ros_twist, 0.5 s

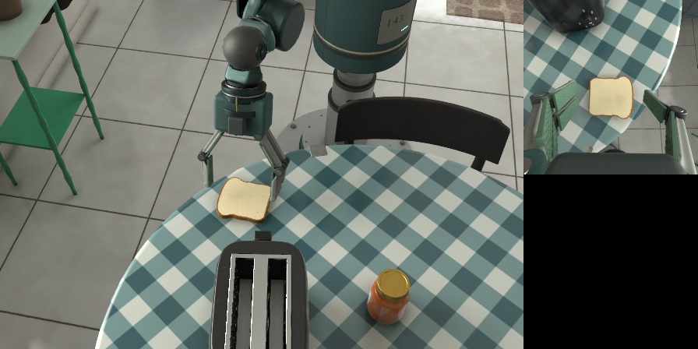R 390 -674 62, 31 -27 -91, -74 -67 -6, 138. Camera 1060 -1045 1081, -52 33 -79, 55 83 -2

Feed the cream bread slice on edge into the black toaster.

twist: {linear: {x: 0.020, y: -0.020, z: -0.062}, angular: {x: -0.01, y: -0.01, z: -0.02}}
gripper: {position: 0.108}
